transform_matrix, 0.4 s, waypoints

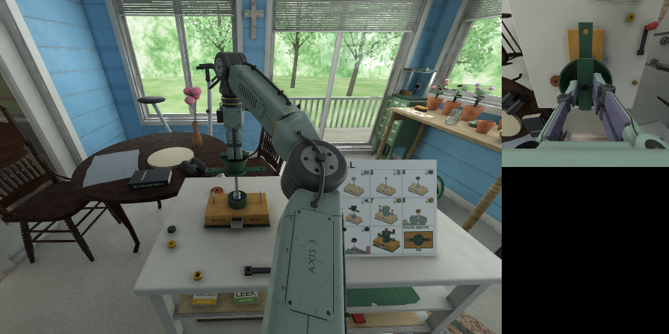R 817 129 277, 0 0 -100, -99 -14 0, 24. Base. Camera 246 11 551, 86 10 -50, 12 -99 0
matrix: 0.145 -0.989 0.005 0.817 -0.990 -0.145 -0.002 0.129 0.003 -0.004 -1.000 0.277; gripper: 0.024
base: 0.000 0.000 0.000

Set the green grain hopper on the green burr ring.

matrix: 0.141 -0.990 0.006 0.816 -0.990 -0.141 -0.002 0.128 0.002 -0.005 -1.000 0.220; gripper: 0.000
